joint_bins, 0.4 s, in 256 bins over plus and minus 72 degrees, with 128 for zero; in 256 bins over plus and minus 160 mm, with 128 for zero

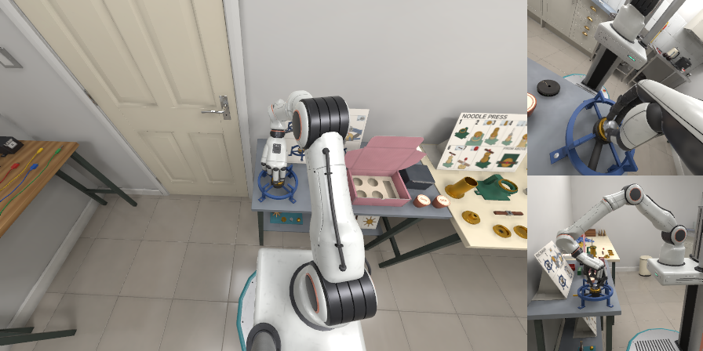R joints -12 47 81 -27 111 157, 536 112 99, -5 -2 -100, -100 7 5, 17, tips 21 44 177, 34 80 178, 9 84 178, -15 61 79, -31 59 72. Torso joints 573. Base. Camera 16 160 829, 58 3 -81, 5 -100 0

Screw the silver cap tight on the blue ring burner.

129 128 129 131 126 132 39 127 113 132 129 137 131 129 138 132 128 128 128 128 128 128 128 128 128 128
